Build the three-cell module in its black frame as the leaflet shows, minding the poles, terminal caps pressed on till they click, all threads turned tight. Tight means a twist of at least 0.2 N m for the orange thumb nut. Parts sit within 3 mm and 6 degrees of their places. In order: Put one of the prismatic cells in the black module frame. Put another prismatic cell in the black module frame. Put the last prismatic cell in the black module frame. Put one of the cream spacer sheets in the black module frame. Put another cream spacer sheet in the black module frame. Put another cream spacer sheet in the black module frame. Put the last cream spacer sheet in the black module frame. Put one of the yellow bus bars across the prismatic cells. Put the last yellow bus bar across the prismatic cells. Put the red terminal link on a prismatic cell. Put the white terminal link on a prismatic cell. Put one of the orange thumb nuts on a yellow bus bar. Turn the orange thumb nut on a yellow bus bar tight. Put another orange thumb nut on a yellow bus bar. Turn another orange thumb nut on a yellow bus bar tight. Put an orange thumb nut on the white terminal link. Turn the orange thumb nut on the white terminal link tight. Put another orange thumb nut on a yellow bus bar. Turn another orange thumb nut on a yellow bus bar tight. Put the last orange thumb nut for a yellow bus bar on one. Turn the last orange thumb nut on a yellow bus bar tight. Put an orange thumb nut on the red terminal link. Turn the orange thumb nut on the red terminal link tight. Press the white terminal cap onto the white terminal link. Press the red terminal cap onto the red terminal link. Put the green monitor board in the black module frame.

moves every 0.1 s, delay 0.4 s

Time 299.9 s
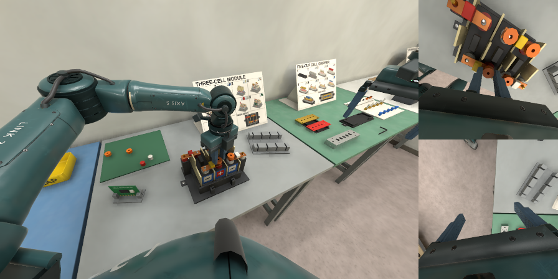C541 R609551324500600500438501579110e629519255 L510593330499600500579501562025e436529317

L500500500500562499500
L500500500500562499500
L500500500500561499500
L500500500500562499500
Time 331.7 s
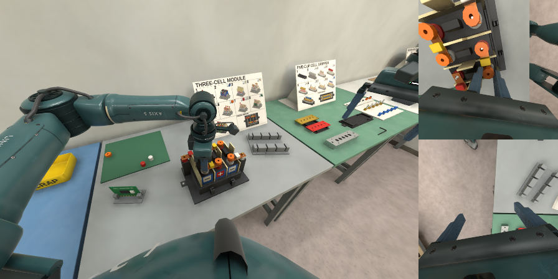C541 R609553324500600500438501579110e629520255 L498594325499600500481500402024e423538315

L500501500500561500500
L500501500500562500500
L500501500500558500500
L500501500500537500500
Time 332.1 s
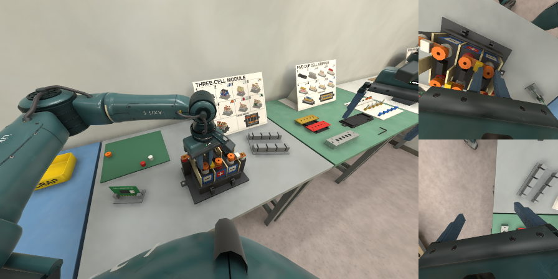C541 R609552324500600500438501579110e629520255 L498594325499600500411499455024e424537315

L500501500499515500510
L500501500499503500508
hold
hold
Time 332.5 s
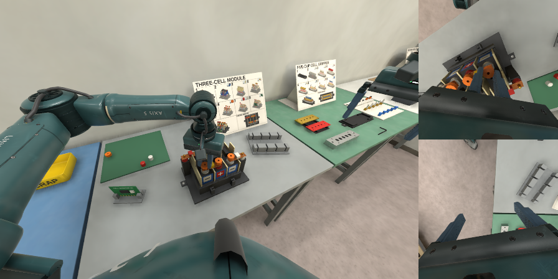C541 R609552324500600500438501579110e629520255 L498594325499600501408499539024e424538315

hold
hold
L500501500500476500500
L500501500500453500500
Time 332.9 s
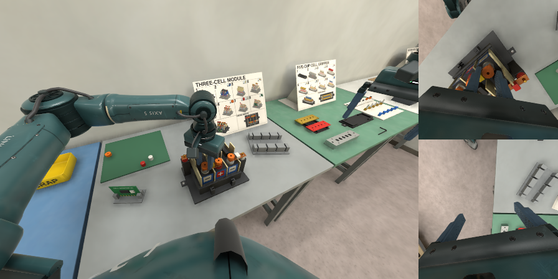C541 R609552324500600500438501579110e629520255 L498594325499600500414499550031e424538315

L500501501500443500500
L500501501500441500500e501495500
L499501501500441501500
L499501502500442501500
L499501501500442500500
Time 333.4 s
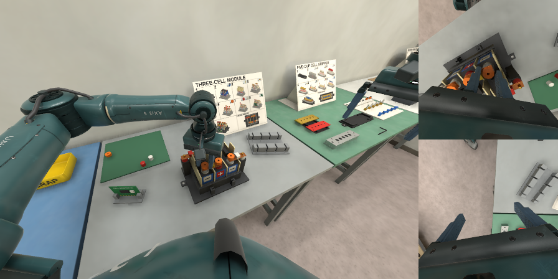C541 R609552324500600500438501579110e629520256 L498594325499600500402499521032e424538315

L499501500500442500500
L499501500500442500500
L500501500499442501500
L500501501499442501500
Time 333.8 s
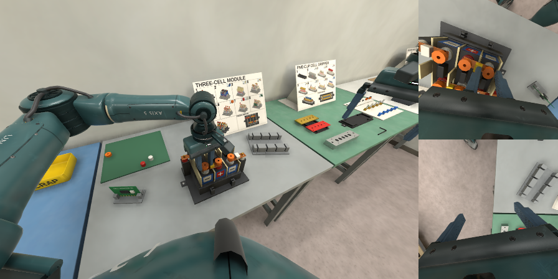C541 R609552324500600500438501579110e629520255 L498594325499600500419499441032e424537315

L499501501500442500500
L500500500500442500500
L500499499500442500500e501495500
L501499500500442500500
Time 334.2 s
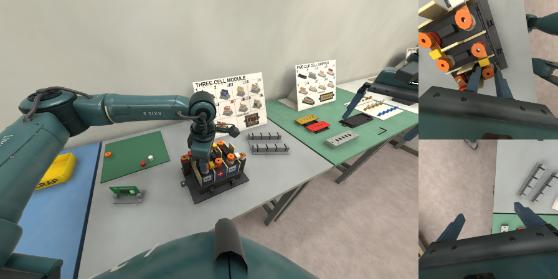C541 R609552324500600500438501579110e629520255 L498594325499600500490500401031e424537315

L500499500500442500500
L501500501500442500500
L502500504501442500500
L502500508502442500500
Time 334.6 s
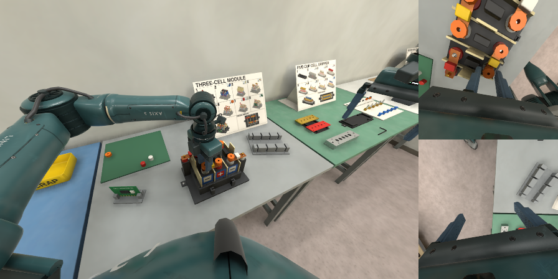C541 R609552324500600500438501579110e629520255 L498594325499600500567500426032e424537315

L500500512502444500500
L498500515503462500500
L495500517504483501486
L494502517504494501500
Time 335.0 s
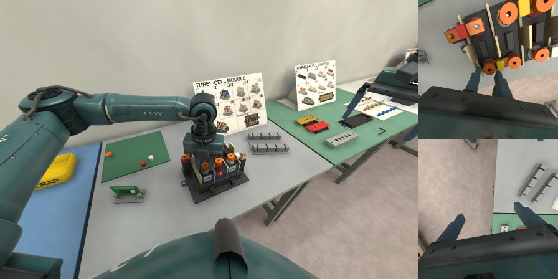C541 R609552324500600500438500579110e629520256 L498594323499600498600501499031e424537316

hold
hold
L490503515504501502500
L490503515504522502500
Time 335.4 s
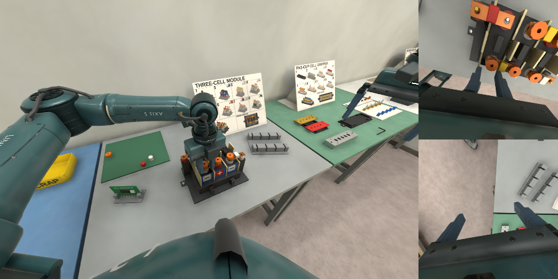C541 R609552324500600500438500579110e629520256 L500594322501600496588501547027e424537316

L490502515505545502500
L493502514505557501500e500497500
L497502513504560500500e501497500
L500502512504562499494e501496500
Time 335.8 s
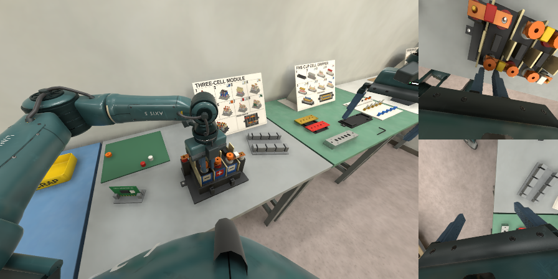C541 R609553324500600500438500579110e629520256 L500594322502600496589500546019e424537316

L502501512504562498500e501499500
L504500512503562497500
L507499510503562497500
L509499508503563496500
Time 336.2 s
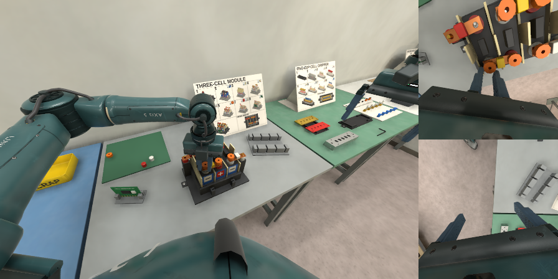C541 R609553324501600500438500579110e630520256 L498595323499600497597500474022e424538316

L510499506502563496500
L511499503501563496500
L511499501500564496500
L511499498499564496500
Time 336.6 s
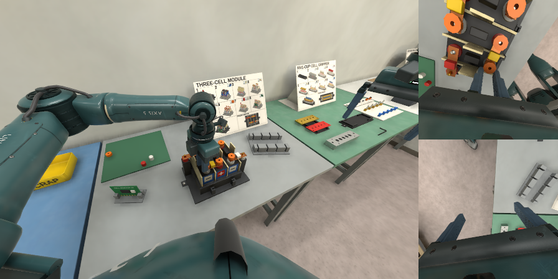C541 R610552324501600500438501579110e630520256 L496594324496600498541500409022e424537315

L510499495499564497500e500499500
L509499493498565497500
L508499491497565498500
L508499488497565498500
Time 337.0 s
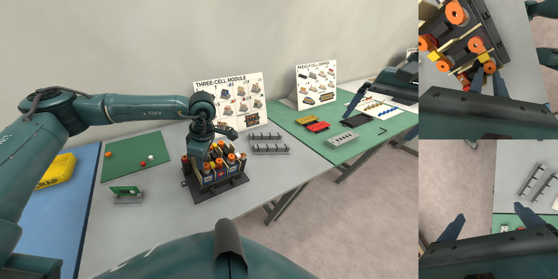C541 R609552324501600499438501579110e630520255 L496594326496600500455499410022e424537315

L507500485497566499500
L505500483496563500500
L504500481495542500503
L499498496500484499500
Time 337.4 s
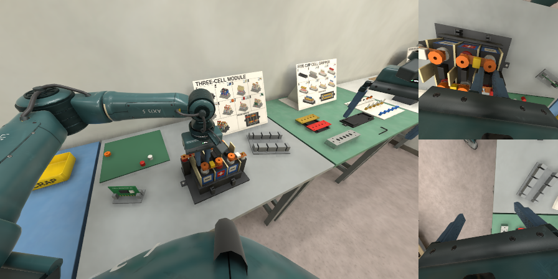C541 R609551324501600499438501579110e629519255 L497593328498600503403499476017e424536314

L498498495500472499500
hold
hold
hold
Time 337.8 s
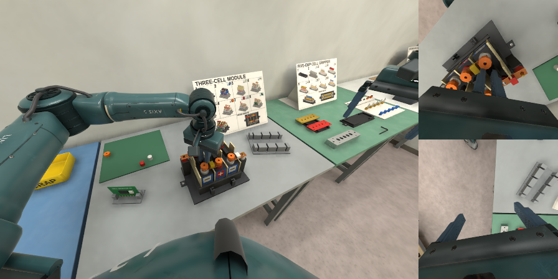C541 R609552324500600499438501579110e629519254 L498593329499600505413496549014e423537314

hold
L503492494498502499500
L503486492497502499515
L505486484494502499500
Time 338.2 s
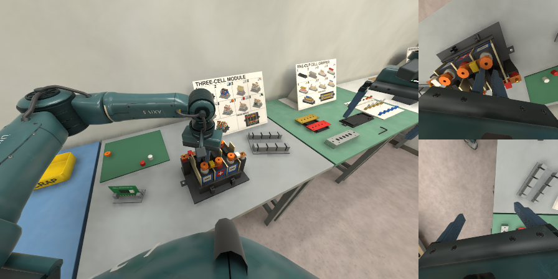C541 R609552324500600499438501579110e629519255 L497593330498600507403496525016e423537314

L506491478492502499500
L503499486
hold
hold
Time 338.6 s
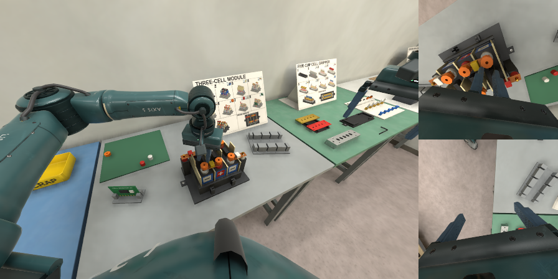C541 R609552324500600499438501579110e629519255 L497591328499600504403498525025e423536314

hold
hold
hold
L500501500500475500500
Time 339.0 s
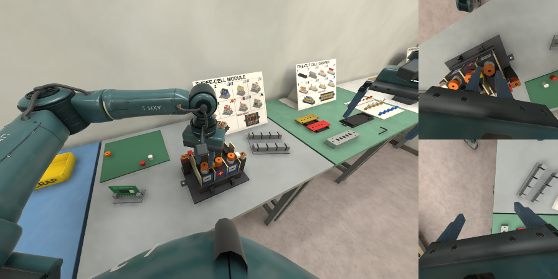C541 R609552324500600500438501579110e629519255 L498590324499600499404499527032e424536315

L500501500500450500500
L499501501500439501500
L499501501500439501500e498495499
L499501501500438501500
L499501500500438501500
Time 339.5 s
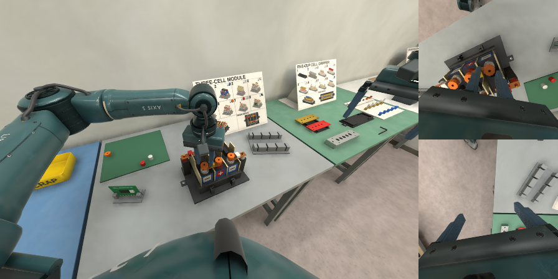C541 R609552324500600500438501579110e629519255 L498590324499600499401500514032e424536315

L499501501500438500500
L499502501500439500500
R500500500 L499502500500439500500
L500502500500438501500
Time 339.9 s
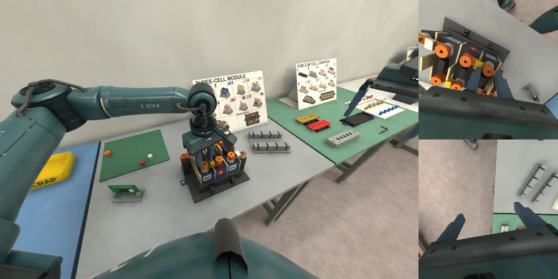C541 R609550324500600500438501579110e629519256 L498589324499600499426499433032e423533315

L500501500500439501500
L500501500499438500500
L500501500499439500500e500496500
L500502500500438500500
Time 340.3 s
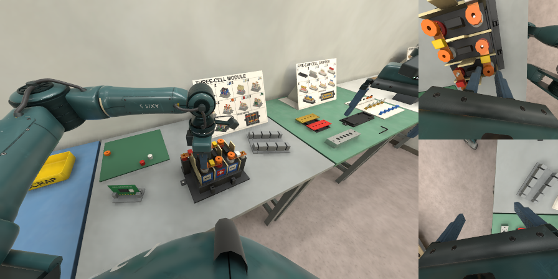C541 R609550324500600500438501579110e629519256 L498590324500600500506500400032e423533315

L501501500500439501500
L500502499499438500500
L500501500499438500500
L499501500500442501500
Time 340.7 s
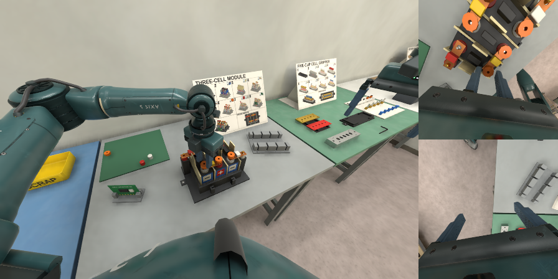C541 R609551324500600500438501579110e629519256 L498591324500600499582500442032e423533315

L500501500500464501500
L500500500500486500500
L500500500
hold
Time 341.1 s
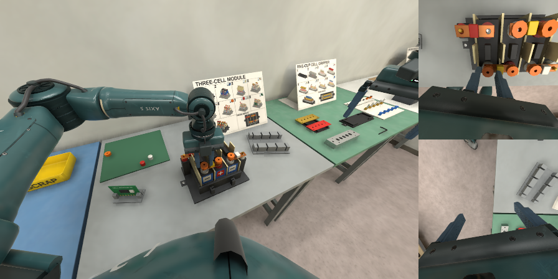C541 R609551324500600500438501579110e629519256 L498592324500600500596500527032e423533315

L500500500500500500500
L500501500
L500502500500500500486
hold
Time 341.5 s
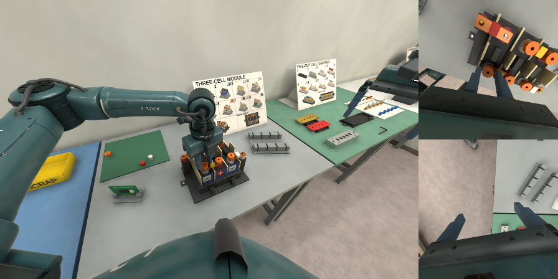C541 R609551324500600500438501579110e629519256 L498592324500600500582500557032e423533315

hold
hold
L500500500500504500500
L500500500500525500500e501496500
L500500500500547500490
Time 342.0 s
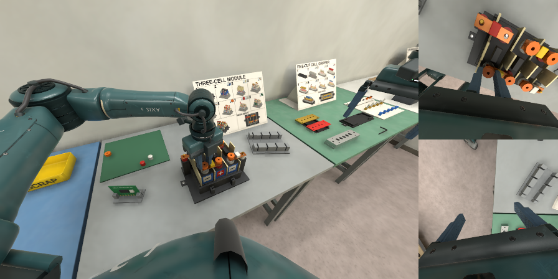C541 R609551324500600500438501579110e629519256 L498592324500600500582500557025e423533315

L500500500500559500500
L500500500500561500500
L500500500501562499500
L500500500501561499500
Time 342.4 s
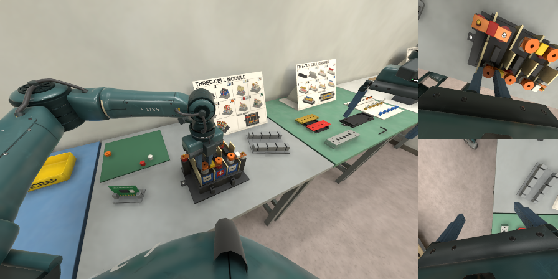C541 R609551324500600500438501579110e629519256 L498593324500600500589501545025e423533315

L500501500500562499500
L500501500500562500500
L499501500500561499500
L499501500500562499500e498500499
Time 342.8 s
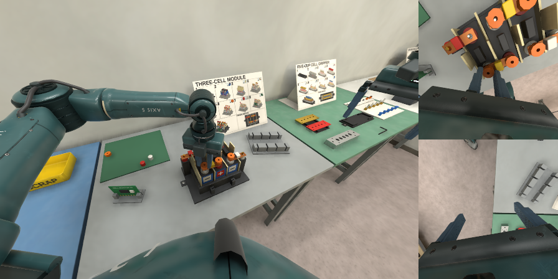C541 R609552324500600500438501579110e629519255 L498593324499600500592501460025e423534315

L499501500500562500500
L499501500500562500500
L499501500500561500500
L499501500500561500500
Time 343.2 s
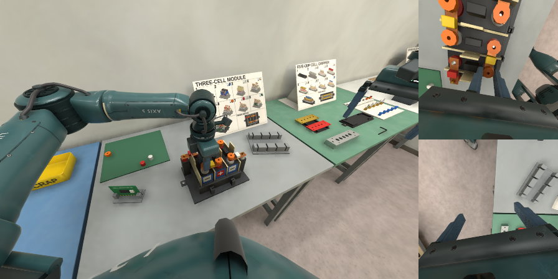C541 R609552324500600500438501579110e629519256 L498593325499600500527500404025e423535315

L499501500500562501500
L499501500500562501500e501499501
L499501500500561501500
L499501500500562501500
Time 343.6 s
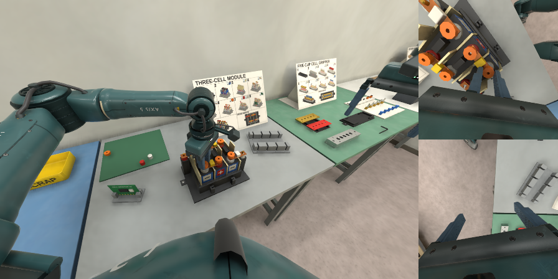C541 R609550324500600500438501579110e629519256 L498591324500600501442501419025e423535315

L499501500500562501500
L499501500500558500500
L500501500500537500500
L500501500500515500510
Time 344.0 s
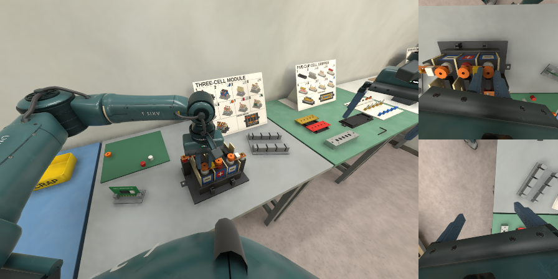C541 R609552324500600500438501579110e629520255 L498594324500600500400500495025e423537315

L500501500500503500507
L500500500500500500500
hold
hold
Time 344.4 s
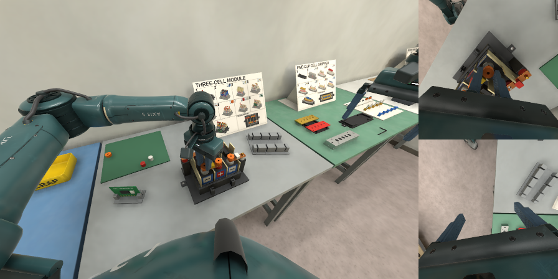C541 R609553324500600500438501579110e629520255 L498594324500600500424500565025e423538315

hold
L500499500500475500500
L500499500499451500500
L500499500499440500500
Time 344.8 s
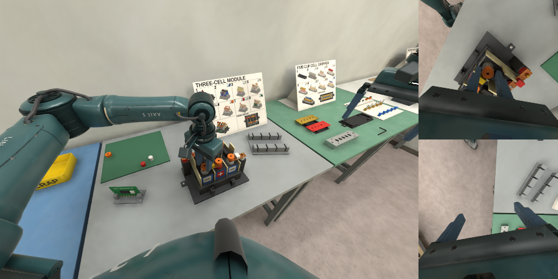C541 R609553324500600500438501579110e629520255 L498594324500600500425500566032e423538315

L500500500500439500500
L500500500500439501500
L501500500499439500500
L501500500499440500500e501495500
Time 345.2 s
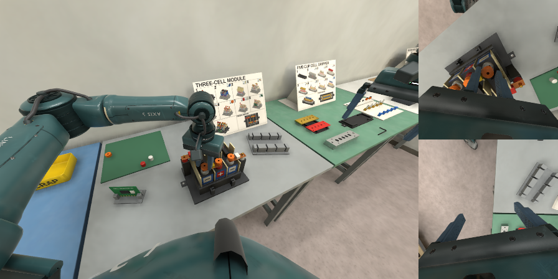C541 R609553324500600500438501579110e629520255 L498594324500600500404500528032e423538315

L500500500500439500500
L500499500500439500500
L500499500499438500500
L500500500499439500500
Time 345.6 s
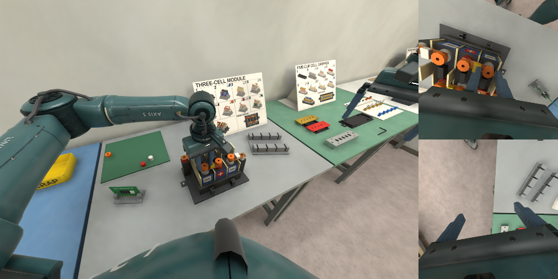C541 R609553324500600500438501579110e629520255 L498594324500600500418500443032e423539315

L500500500500440501500
L500500500500440501500
L500500500500439500500
L500500500499438500500
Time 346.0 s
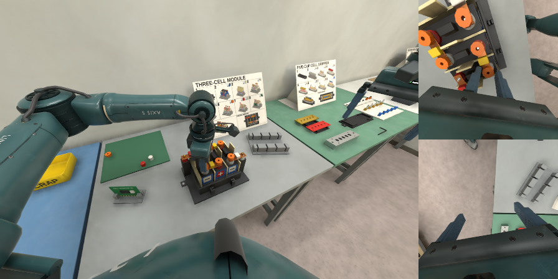C541 R609552324500600500438501579110e629520255 L498593324500600500492500400032e423537315

L500500500499440500500
L500500500500439500500e501495500
L500500500500439501500
L500500500499439501500
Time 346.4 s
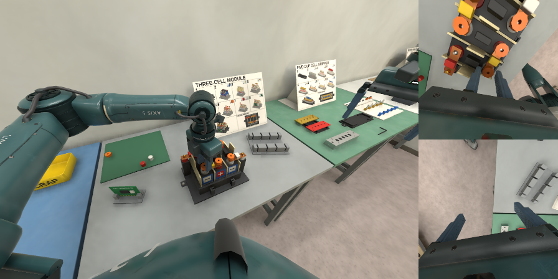C541 R609552324500600500438501579110e629520255 L498593324500600500571500430032e423537315

L500501500499443500500
L500500500500463500500
L500500500500487500486
L500500500500498500500
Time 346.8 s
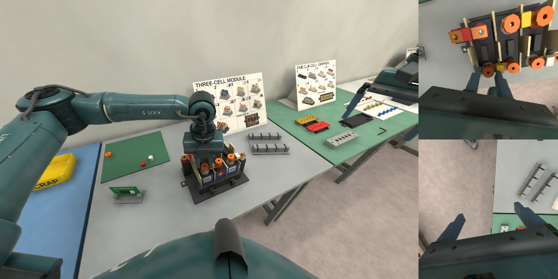C541 R609553324500600500438501579110e629520255 L498594324499600500600501510032e423536315

L500500500
hold
L500500500500504500500
L500500500500524500500
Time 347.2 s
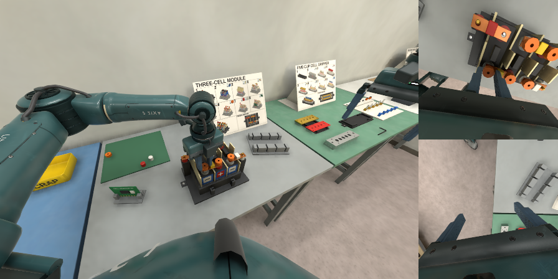C541 R609553324500600500438501579110e629520255 L498594324500600500586501551025e423536315

L500500500500546500490
L500500500501558500500
L500500500501560499500
L500500500500560499500
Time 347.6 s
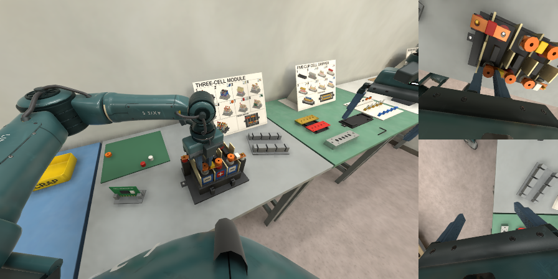C541 R609553324500600500438501579110e629520255 L498594324500600500589501546024e423536315

L500500500500560500500
L500500500500560500500e500498500
L500500500500560499500
L500500500500561499500
